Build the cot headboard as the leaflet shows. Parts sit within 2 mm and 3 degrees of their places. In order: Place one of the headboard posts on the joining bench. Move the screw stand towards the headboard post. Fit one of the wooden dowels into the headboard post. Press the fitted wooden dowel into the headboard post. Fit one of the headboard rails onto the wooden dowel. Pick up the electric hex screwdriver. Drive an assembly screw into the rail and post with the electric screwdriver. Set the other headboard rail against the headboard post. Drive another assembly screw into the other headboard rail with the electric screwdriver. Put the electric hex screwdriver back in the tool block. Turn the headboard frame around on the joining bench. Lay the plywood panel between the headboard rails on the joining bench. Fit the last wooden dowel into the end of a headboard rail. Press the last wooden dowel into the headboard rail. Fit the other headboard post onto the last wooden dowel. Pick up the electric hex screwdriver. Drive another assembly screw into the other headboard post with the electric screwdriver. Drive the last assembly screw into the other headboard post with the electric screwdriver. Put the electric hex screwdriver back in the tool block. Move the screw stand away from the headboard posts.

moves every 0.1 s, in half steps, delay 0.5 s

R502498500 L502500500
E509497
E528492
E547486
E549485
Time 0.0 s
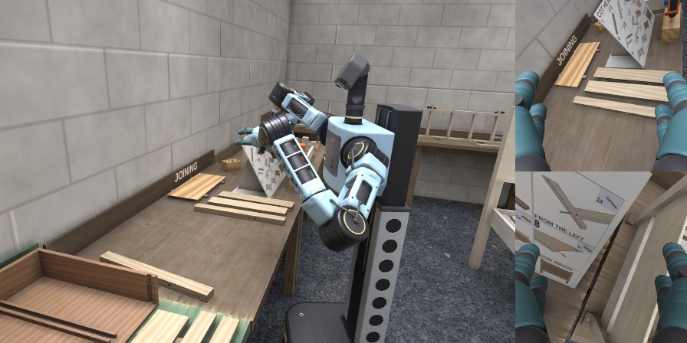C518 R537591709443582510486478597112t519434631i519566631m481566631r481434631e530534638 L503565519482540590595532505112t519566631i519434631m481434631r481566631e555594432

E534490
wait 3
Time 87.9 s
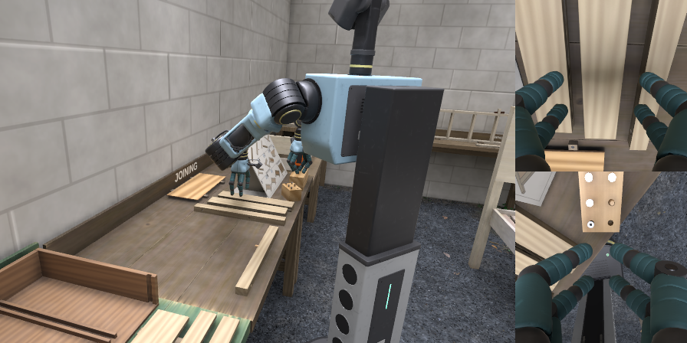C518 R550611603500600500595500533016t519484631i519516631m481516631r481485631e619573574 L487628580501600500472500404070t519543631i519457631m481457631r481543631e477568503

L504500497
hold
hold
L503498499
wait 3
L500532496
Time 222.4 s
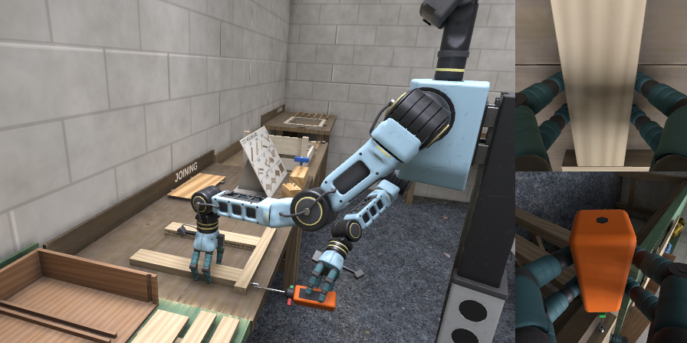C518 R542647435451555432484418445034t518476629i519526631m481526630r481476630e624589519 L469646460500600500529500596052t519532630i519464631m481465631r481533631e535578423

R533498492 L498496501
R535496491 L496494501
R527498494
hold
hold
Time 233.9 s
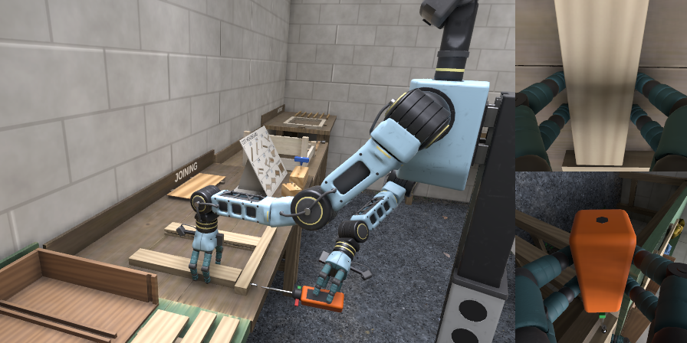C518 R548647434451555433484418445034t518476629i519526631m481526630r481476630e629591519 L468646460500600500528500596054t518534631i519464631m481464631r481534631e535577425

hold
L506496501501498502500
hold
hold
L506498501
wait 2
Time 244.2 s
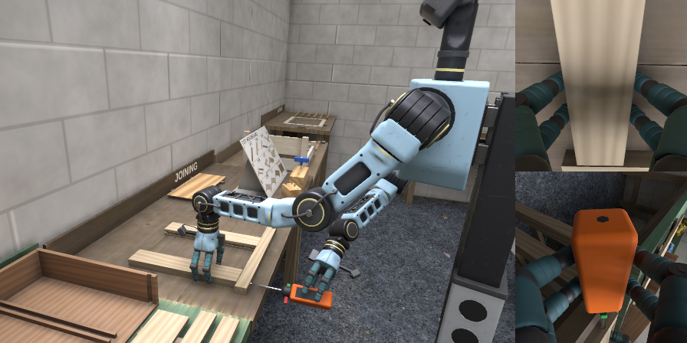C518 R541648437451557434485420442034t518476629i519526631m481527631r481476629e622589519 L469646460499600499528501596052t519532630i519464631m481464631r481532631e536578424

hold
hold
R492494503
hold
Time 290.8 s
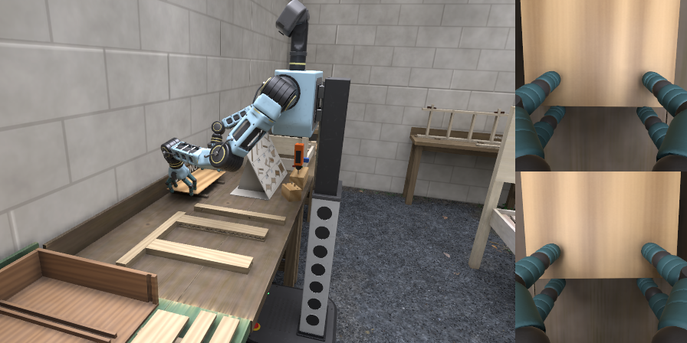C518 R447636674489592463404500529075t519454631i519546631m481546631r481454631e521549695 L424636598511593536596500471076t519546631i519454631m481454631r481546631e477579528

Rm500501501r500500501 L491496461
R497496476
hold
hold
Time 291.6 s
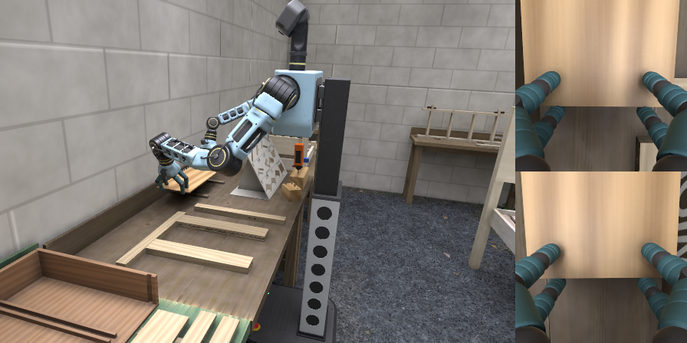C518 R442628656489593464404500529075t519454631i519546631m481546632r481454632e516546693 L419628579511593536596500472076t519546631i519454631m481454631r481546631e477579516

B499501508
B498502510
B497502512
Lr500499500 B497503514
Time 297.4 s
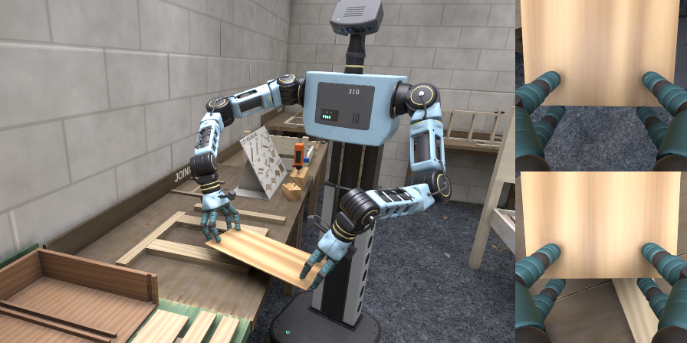C518 R480627485531592478442500418075t519454631i519546631m481546631r481454631e468546568 L546627439469593521557500582076t519546631i519454631m481454631r481546631e626580471

R575476515499478498500 L597476573503480500500m500499500r500500499
R576474517499478498500 L597476573502480499500
R578474516500478497500 L595474574502480499500r500499499
R578476516500478500500 L595474574502480499500e598462582
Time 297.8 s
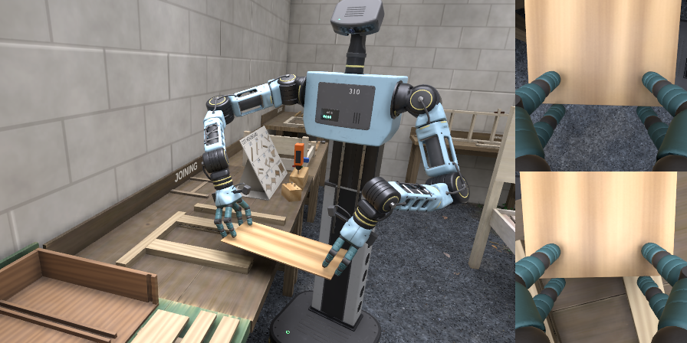C518 R491624488533593482452500412075t519454631i519546631m481546631r481454631e467545569 L562624449467593517547501588076t519546631i519454631m481454631r481546631e645583479

R575478515500478500500e500490483 L588476572502480499500
R555482512r500500499e501492484 L563482553m500500501
Rm500499499 L535488532r500500501
L512494513500498500500
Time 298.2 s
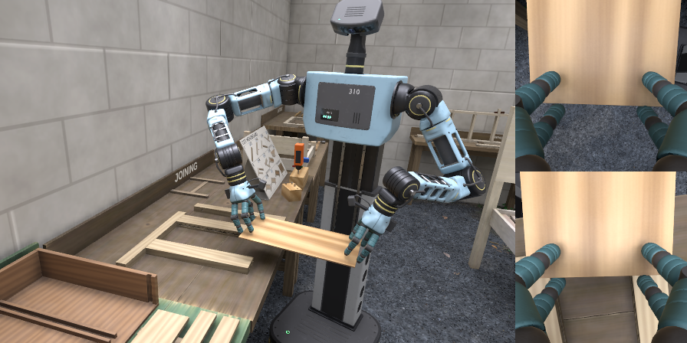C518 R501620490535593485461500408075t519454631i519546631m481546632r481454632e467544569 L575620459465593514538501593076t519546631i519454631m481454631r481546631e659581487

L503498505
hold
R506498501
hold
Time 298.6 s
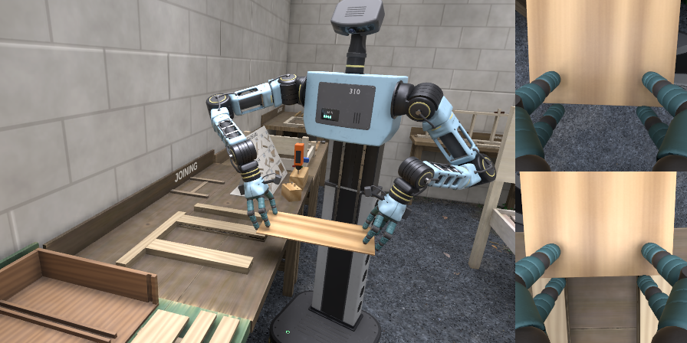C518 R511617492535593489470500405075t519454631i519546631m481546632r481454631e467543567 L588617469464593510528501596076t519546631i519454631m481453631r481546630e673575500

R506498501499498496500 L498498504501500502500
R506498501497498492500 L497498502503500508500
R500500503496498488500m500500501 L491498504504500512500m500501499
R490502507496498484500 L481500508504500516500
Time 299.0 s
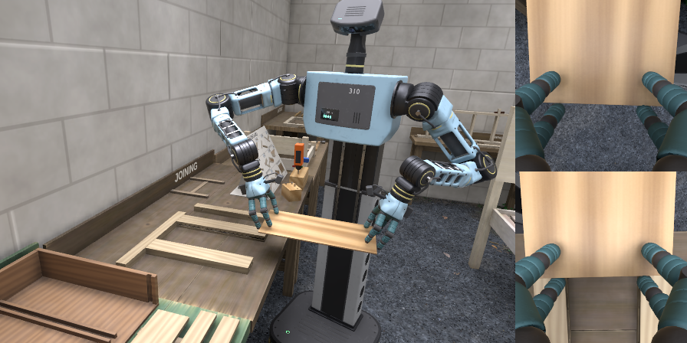C518 R512617492536593489471500404075t519454631i519546631m481546631r481454631e467543567 L589617469464593510528501596076t519546631i519454631m481454632r481546631e675573502

R478504511494498485500m500499501 L470502514503500515500
R468506513r500499501 L458506518
R456510514498498494500 L445510520502502506500
R444514518 L432514522501502504500
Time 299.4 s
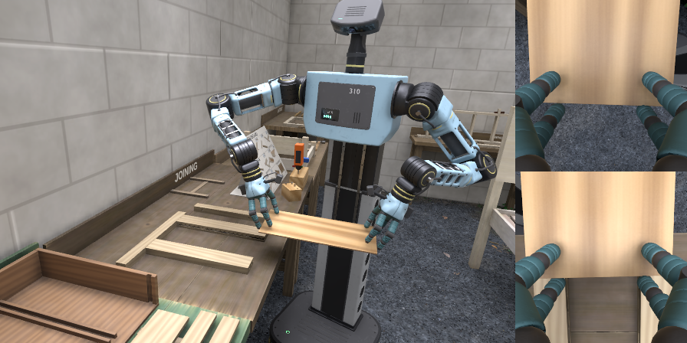C518 R512617492538592489471500404075t519454631i519546631m481546630r481454631e467543567 L589617469462592511528500596076t519546631i519454631m481454632r481546631e675573503

R434518521 L420518525
R426520524m500498500 L415518529m500501501
R424520525 L413518530
R425520526 L413518530r500500499
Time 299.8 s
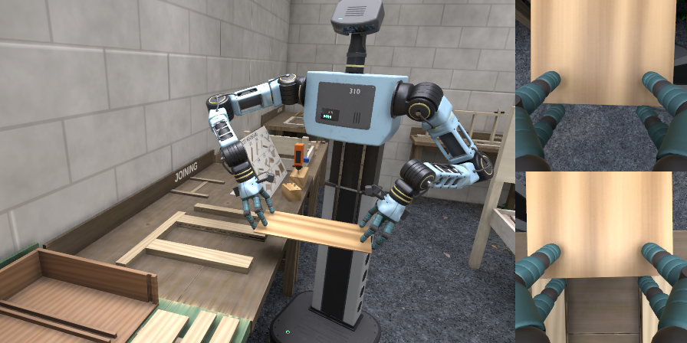C518 R506618494544589487471500404075t519454631i519546631m481547631r481454631e467544572 L584618471457589512527500596076t519546631i519454631m481454630r481546631e673575504

R425520526 L412518529
R424520525r500500499 L412518529
R424520525 L411518530
R424520525e500502497 L412518529m500501501
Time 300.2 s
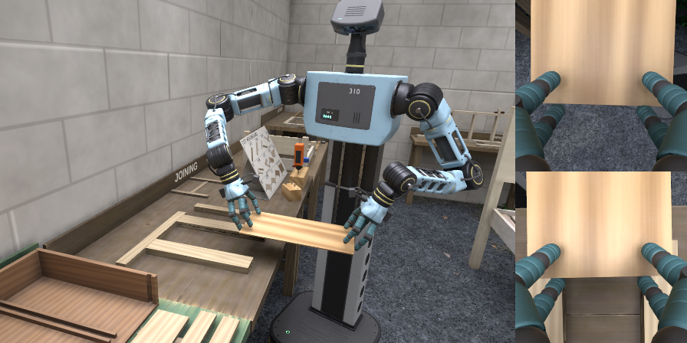C518 R496621496545589487471500404075t519454631i519546631m481546631r481454632e466544575 L574621474456589512527500596076t519546631i519454631m481454631r481546631e667580502

R424520525e500502493 L412518529500500503500r500500501
R426520524m500499501 L412516529
R428520522r500501500 L417518528
R432520522500496500500 L421520527
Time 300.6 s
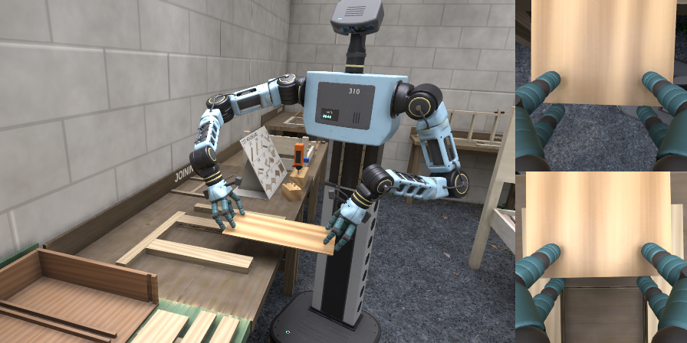C518 R481625501545588487471500404075t519454631i519546631m481546631r481453631e467545578 L558625479456589512527500596076t519546631i519454631m481454631r481546630e653587501

R442526519 L430524523
R454532515 L442528519
R471536511m500498500 L459534515m500501500
R486538505 L474538509
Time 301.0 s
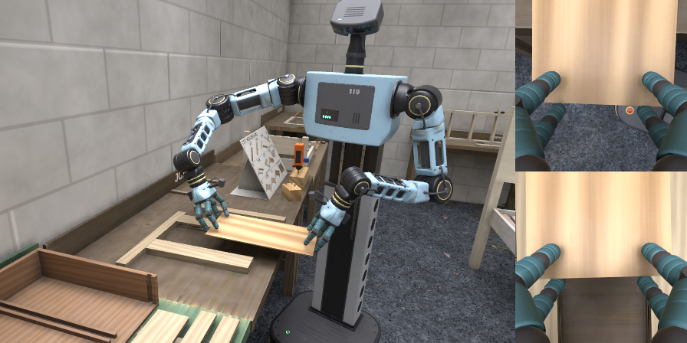C518 R469628504545588487471500404075t519454631i519546631m481546631r481454631e466545577 L547628482456589512526500596076t519546631i519454631m481454632r481546631e644591501

R498536501r500500501 L487536507m500500499
R507530500500498503500 L493528505500502500500
R509522499501498504500 L497520502500502497500
R507516500501498509500m500498500 L498514501498500494500
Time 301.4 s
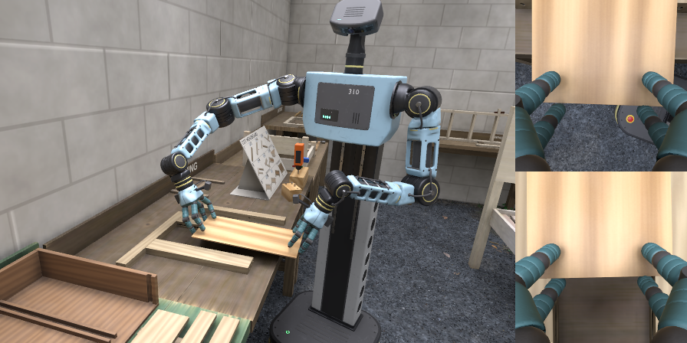C518 R458632508545588487471501404075t519454631i519546631m481547631r481454631e467548574 L536633485456589512526500596076t519546631i519454631m481454632r481546631e634592501

R503512500503498510500 L501510502497500492500
R500512503504498512500 L507510500496500488500
R495508503504498512500 L509506499497500490500r500499500
L509504499
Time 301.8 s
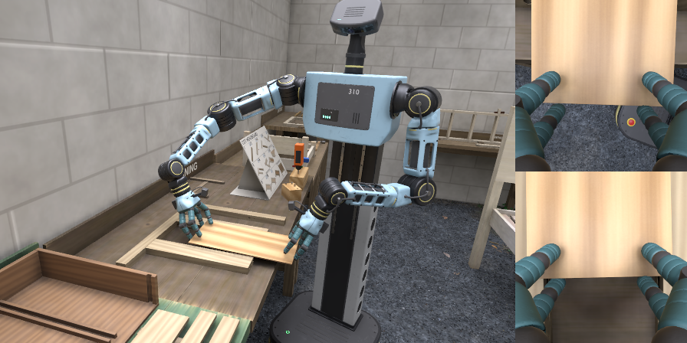C518 R456638508544589487471500404075t519454631i519546631m481546631r481454631e469551571 L534639486457589512527500596076t519546631i519454631m481454631r481546631e632593502

Rm500501500
hold
hold
hold
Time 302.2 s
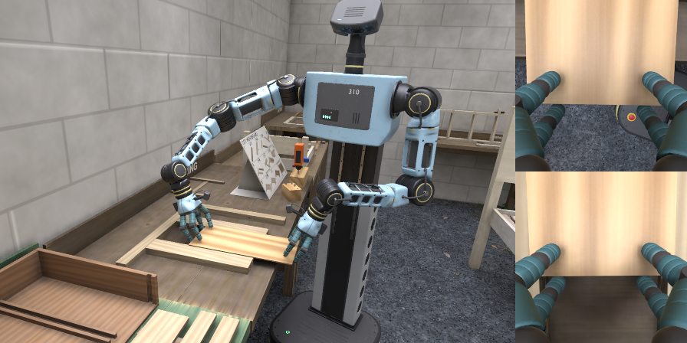C518 R456641508538592489473500404075t519454631i519546631m481545631r481454632e469551571 L535641486462592510527500596076t519546631i519454631m481454631r481546631e629593502

hold
hold
R504498502
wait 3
R504498499 L500500500500502500500
R505500497500502500500 L497500500
R508500497 L496500501
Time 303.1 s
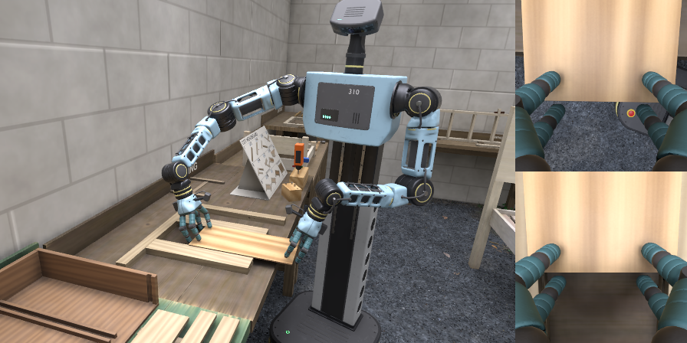C518 R456641508537592490473500404075t519454631i519546631m481545631r481454632e469551571 L535641486463593510527500596076t519546631i519454631m481454631r481546631e629593501

R509500496 L494498502
R512498496 L492498503
R513496498 L492498503
R512486499r500500499 L494488502r500501500
R509478499m500501500 L497478502
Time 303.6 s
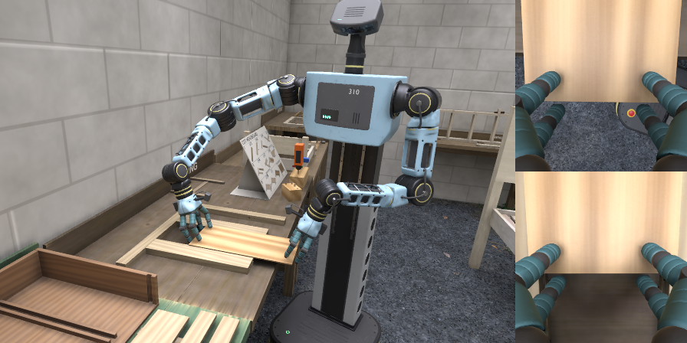C518 R456641508537592490473500404075t519454631i519546631m481545631r481454632e469551571 L535641486464593510527500596076t519546631i519454631m481454631r481546631e629593501

R509478499 L497478502m500500501
L498484504
Rr500499500
hold
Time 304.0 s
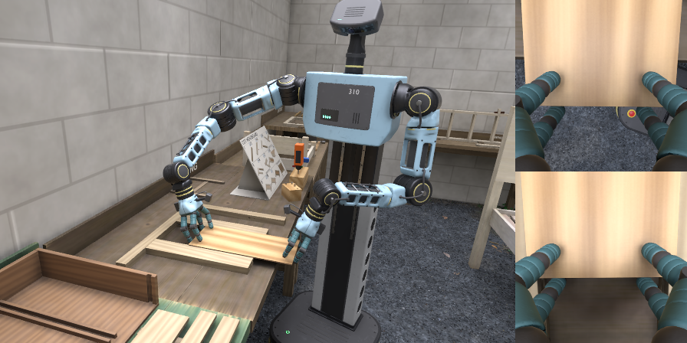C518 R457641508536593489472500404075t519454631i519546631m481546631r481454632e469551572 L534641486464593510528500596076t519546631i519454631m481454631r481546631e627593501

hold
R535498490e498494497 L523496494
R560498481 L549496487
R581496476r500499501 L569496480
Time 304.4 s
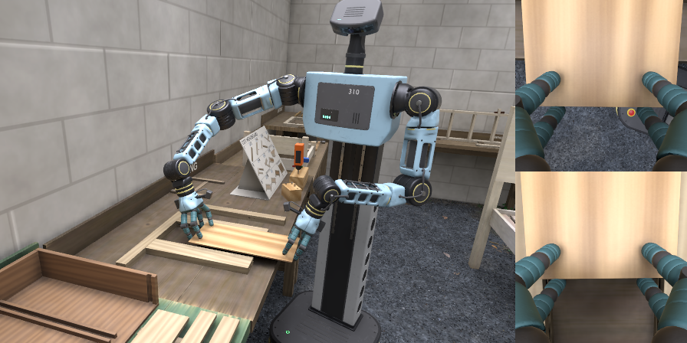C518 R457638508536593489472500404075t519454631i519546631m481546631r481454631e468549573 L534639486464593510528500596076t519546631i519454631m481454631r481546631e627593501

R590496475 L578498478
R593496475 L580498477
R592498474 L580498477
R592498474m500501500 L580498477
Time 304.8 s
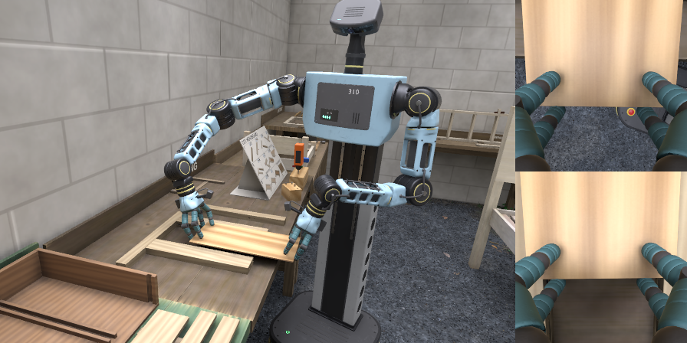C518 R459638507536593490472500404075t519454631i519546631m481546631r481454631e468549573 L535638485464593510528500596076t519546631i519454631m481454631r481546631e628593501

R592496474 L581498479m500500499
R593496475 L582496478r500500499
R593496475e504502478 L582496478r500500499
R592498474 L581496476m500499500r500499500
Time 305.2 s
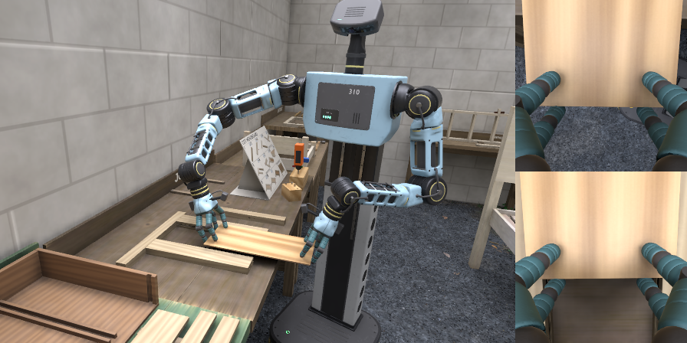C518 R471638504536593490472500404075t519454631i519546631m481546631r481454631e468548574 L548638481464593510528500596076t519546631i519454631m481454631r481546631e639592501

R592498474 L580498477
R592498474r500500499 L580498477r500500501
R593496475 L581498479
R593496475500500500500 L581498479
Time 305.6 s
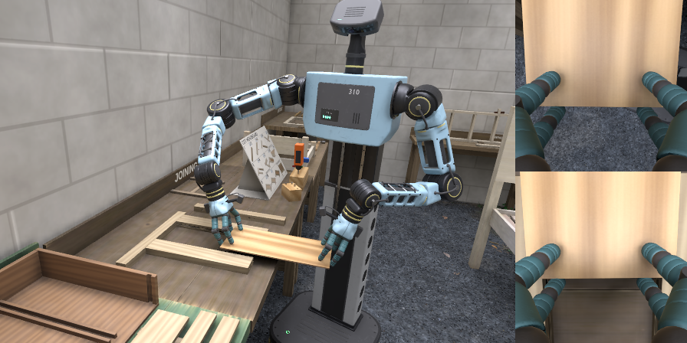C518 R485638500536593490472500404075t519454631i519546631m481546631r481454632e468549572 L561638477464593510528500596076t519546631i519454631m481454631r481546631e651589501

R589500476500500503500 L578498478
R575510481m500501500 L563508482
R556520485501500504500 L543520489
R533530494501500504500 L519530496m500500501
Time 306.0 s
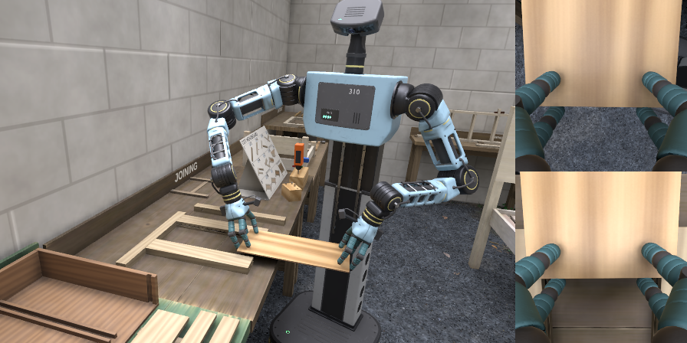C518 R498638495536593490472500404075t519454631i519546631m481546631r481454631e469550568 L575638473464593510528500596076t519546631i519454631m481453631r481546631e662583501

R514534500501500504500r500499501 L503532500
R506526501t500499501 L493524505r500501500
hold
Re503498490 Lm500501500
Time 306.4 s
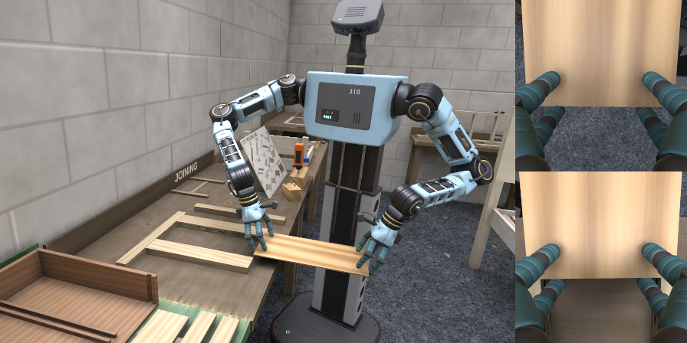C518 R510639492534593490472500404075t519454631i519546631m481546631r481454631e471552563 L587639470464593510528500596076t519546631i519454631m481454631r481546631e672576501

hold
Ri500501500
Ri500497500m500498500r500502500
Rt500508500i500487500m500487500r500512500
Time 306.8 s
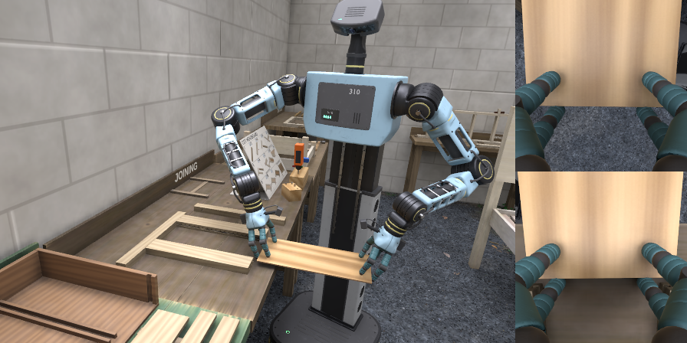C518 R512643491532594491472500404076t519454631i519546631m481546631r481454631e473554560 L589643469464593510528500596076t519546631i519454631m481454632r481546631e673576502

R504500502t500515499i500476498m500476498r500523498 L492500503m500500499
R498504504500502500500t500518498i500475497m500474497r500527497 L485502503501502502500
R495504506t500508499i500489499m500488499r500515499 L482504503
R495504503t500488500i500519501m500519500r500485500 L482502503500504503500
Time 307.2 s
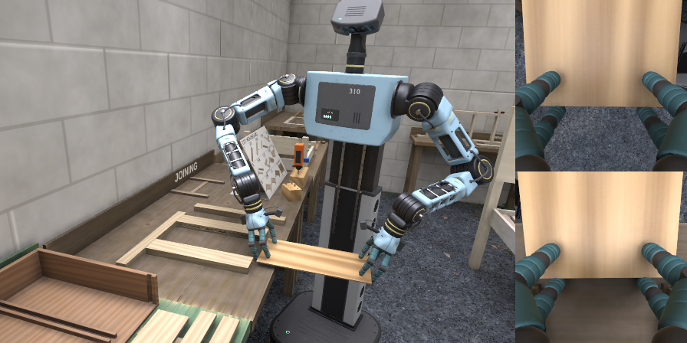C518 R512644491532594491472500404076t519454632i519546631m481546631r481454632e473554560 L589644469464593510528500596076t519546631i519454631m481454631r481546631e673576502

R497502502499502498500i500523502m500529501r500477500 L485500503
Rm500530499r500475499 Lm500504501
Rt500495500m500523498r500482498
Rm500516497r500487498 Lm500503501
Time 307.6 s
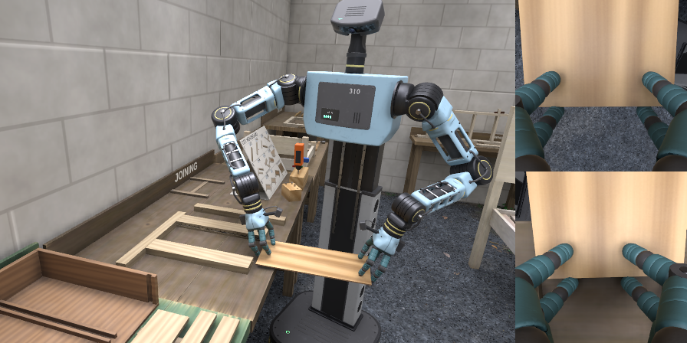C518 R511644492532594491472500404040t519469630i519524630m481525630r481471631e473554560 L588644469464593510528500596076t519546631i519454631m481452630r481546631e672576502

R501498502500500500500m500510498 L501500502500500500500m500503501r500499500
Rm500505499 Lr500498500
Rm500501500r500498500
Rm500497501r500501501
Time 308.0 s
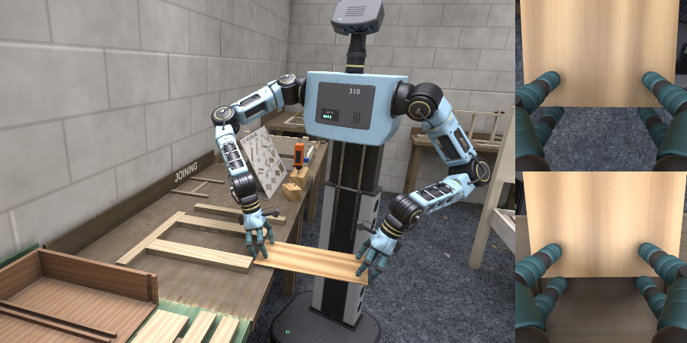C518 R510645492532594491471500404073t519455631i519544632m481548631r481453631e473554561 L586644469464593511529500596076t519546631i519454631m481453630r481547631e671577501

Rm500491502r500504501 Lr500498500
Rm500490502r500506501 Lm500499500
R503500498499498498500m500491501r500507501
R506500498m500491501r500508501 Lm500498500
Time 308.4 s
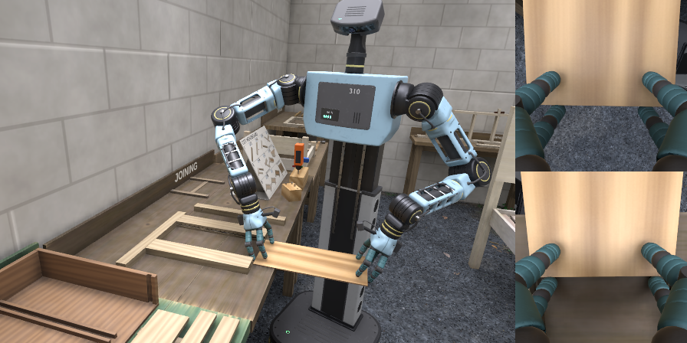C518 R510645492531594491471500404075t519454631i519546631m481558629r481444629e473554561 L586645469464593511529500596076t519546631i519454631m481455631r481547631e671577501

R506500498499498498500m500492501r500508501
Rm500492501r500504501
Rr500502500
Rm500493500r500502500
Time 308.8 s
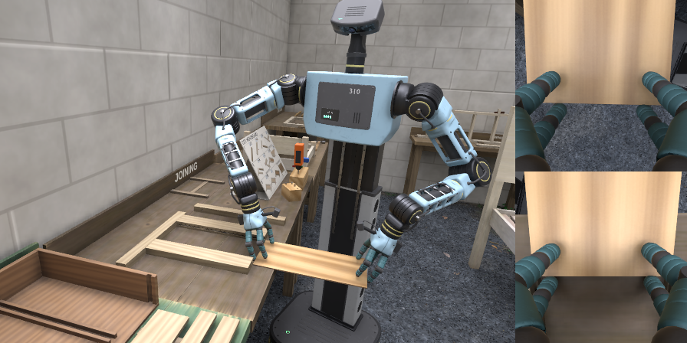C518 R510645492531594491471500404075t519454631i519546631m481552631r481447630e473554561 L586645469464593511529500596076t519546631i519454631m481455632r481546631e671577501

hold
Rm500494500
Rr500502500
Rm500495501
R507502503 L502496503500498500500
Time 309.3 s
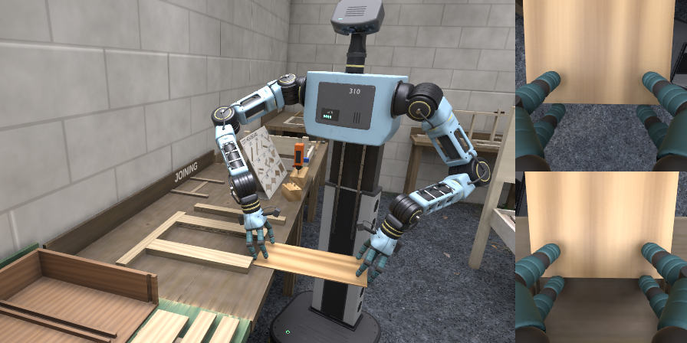C518 R510644492532594490472499404075t519454631i519546631m481545631r481454631e473554560 L586645469464593511529500596076t519546631i519454631m481454632r481546631e671577501

R513500501m500496501 L506494508501496502500
R514500500 L506494508
L505496507r500500501
Rm500498501 Lr500501500
Lr500501500
Rm500499501
Rm500500501
R503504505m500501500r500500501
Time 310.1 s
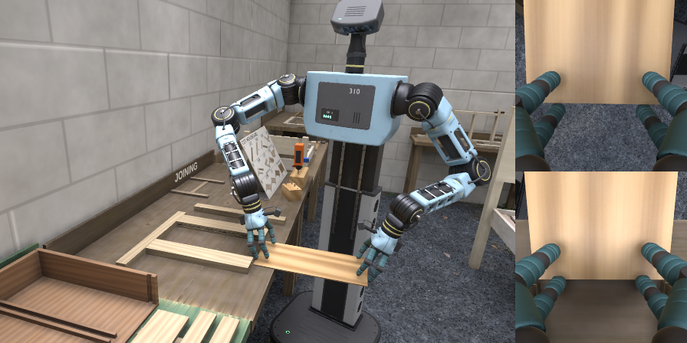C518 R511644492532594490472499404075t519454631i519546631m481544631r481454631e473554560 L587644470463592510528500596076t519546631i519454631m481454632r481545631e672576502

R503504510 L500498507
R502506516500502497500m500501500 L497498510
R499508516500502497500m500501500 L495498511499502498500
R497508512m500501500 L495500506
Rr500496500 L495500503
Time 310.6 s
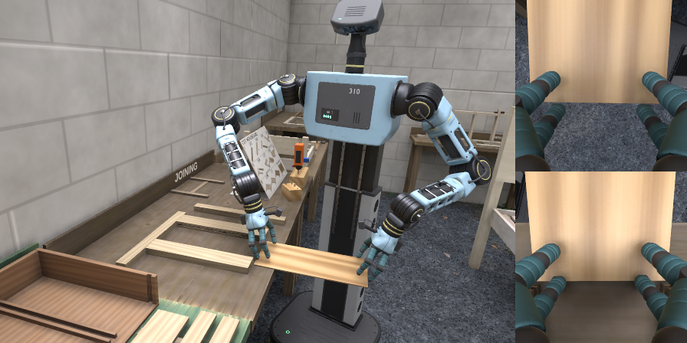C518 R512644491532594490472499404075t519454631i519546631m481543632r481455631e473554560 L587644470463592511528500596076t519546631i519454631m481454632r481546631e672576502

R497506507r500495500 L497500502
Rr500495500
R500502503r500495500 L498498501
hold
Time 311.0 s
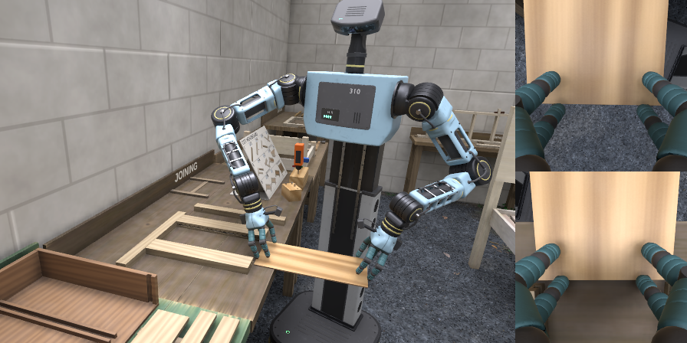C518 R512644493532594490472500404075t519454631i519546631m481545631r481457631e473554561 L587644471464593510528500596076t519546631i519454631m481454632r481546631e672577502

L500496503
R501500504
L501496502
hold
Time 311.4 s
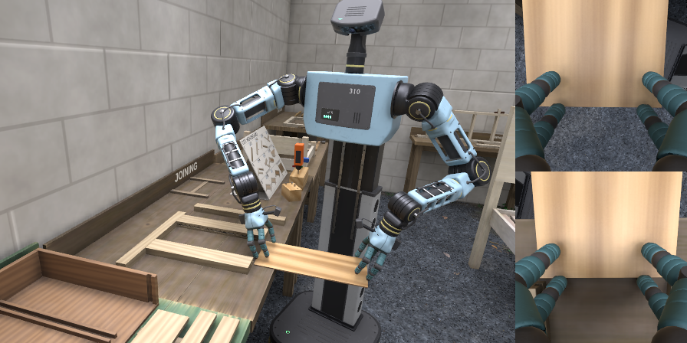C518 R511644493533594490472500404075t519454631i519546631m481546631r481455631e473554562 L586644471464593510528500596076t519546631i519454631m481454632r481546631e671577502

R501500502m500500499r500499499
R501498502
R500498500r500500499 L498498501
R497500500 L497498500
Rr500501500
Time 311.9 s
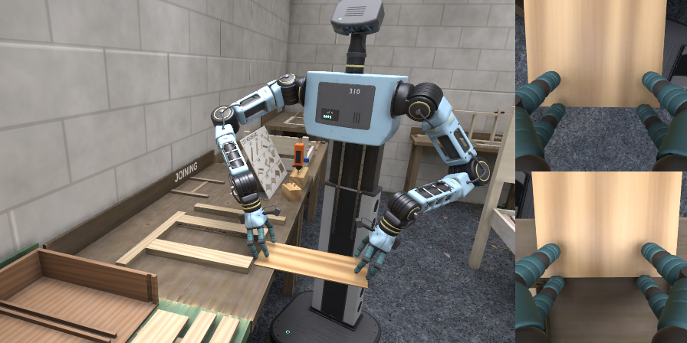C518 R511644493533594490471500404075t519454631i519546631m481546631r481452631e473554562 L586643471464593510529500596076t519546631i519454631m481454632r481546631e671577502

R497502500 L497500500
Rm500500501r500502501
R500504500
Rr500503501 L500502500
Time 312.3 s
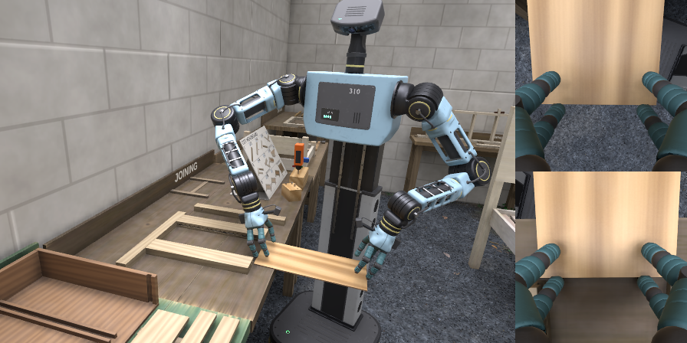C518 R511644493533594490471500404075t519454631i519546631m481546630r481452631e472554562 L586643471464593510529500596076t519546631i519454631m481454632r481546631e671577502

R501504502
R501504502r500503501 L500502500
hold
R498504501r500503500
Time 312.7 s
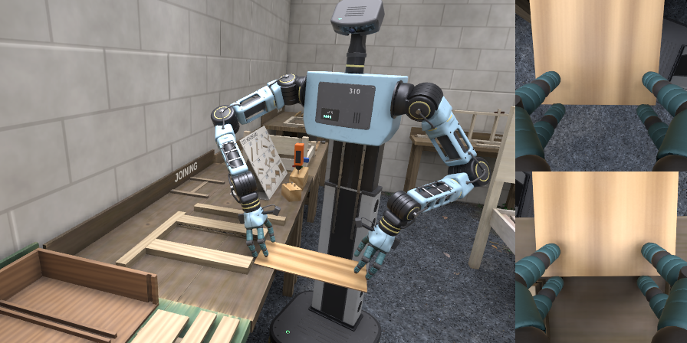C518 R511644493533594490471500404075t519454631i519546631m481546631r481452631e473554562 L585643471464593510529500596076t519546631i519454631m481454632r481546631e671577502

Rr500504500 L500502503
hold
R498502504500498500500 L497500507500498500500
R496500505 L497498510
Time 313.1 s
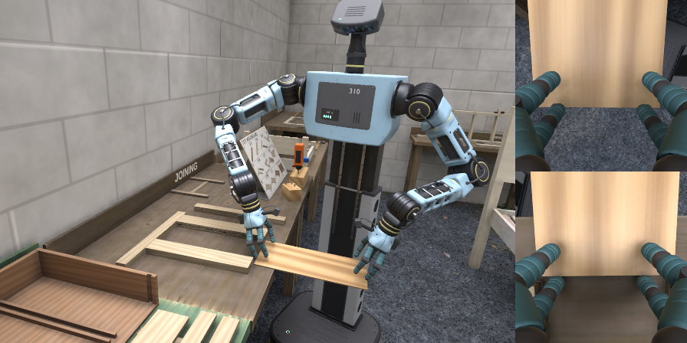C518 R510644493533594490471500404075t519454631i519546631m481546631r481453631e473554562 L585644471464593510529500596076t519546631i519454631m481454632r481546631e671577502

R495500506 L497496512
R495500506500498500500r500499500 L497496512500498500500
hold
Rr500498500
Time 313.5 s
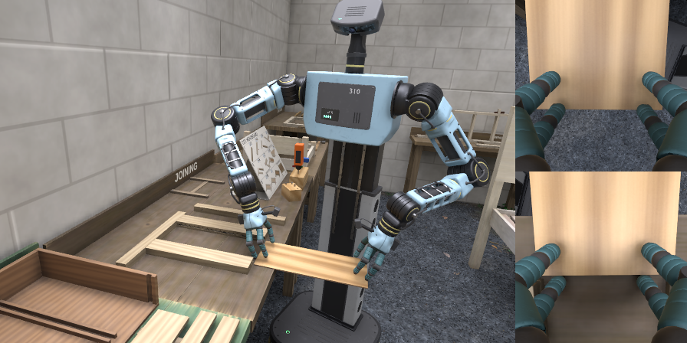C518 R510644493533594490472500404075t519454631i519546631m481546631r481455631e473554562 L585644471464593510528500596076t519546631i519454631m481454632r481546631e670578502

hold
Rt499500500
hold
hold
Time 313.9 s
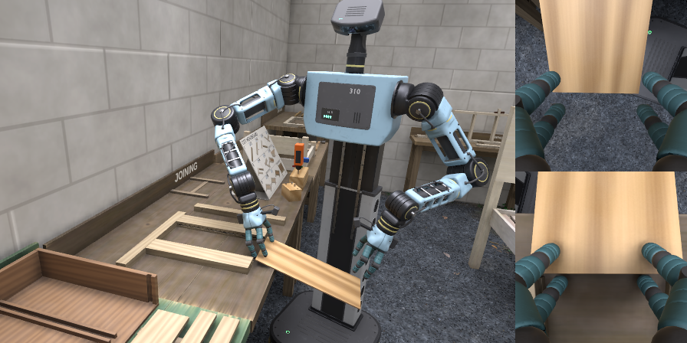C518 R510644494533594490473500404076t519454631i519546631m481546631r481456631e472554562 L585644472464593510527500596076t519546631i519454631m481454632r481546631e670578503

hold
hold
Ri500500499 L497500502
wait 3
Ri500500501 L507510500504500512500
L514522495507500524500
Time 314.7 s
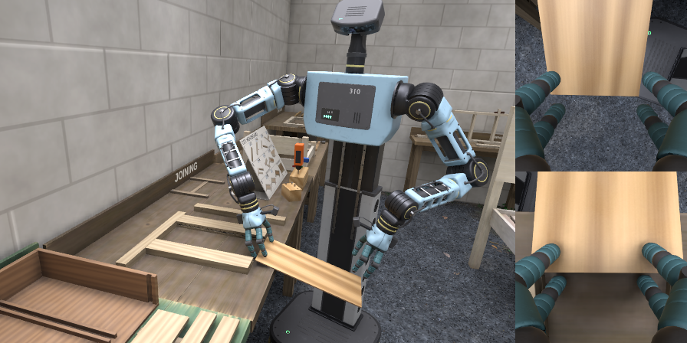C518 R510644494533594491473500404076t519454631i519546631m481546631r481455631e472554562 L584643473464593510527500596076t519546631i519454631m481454632r481546631e670578503

L519532492510500535500
L519534489510500537500
L521536488510500537500
Rt499499500 L522536486510500537500
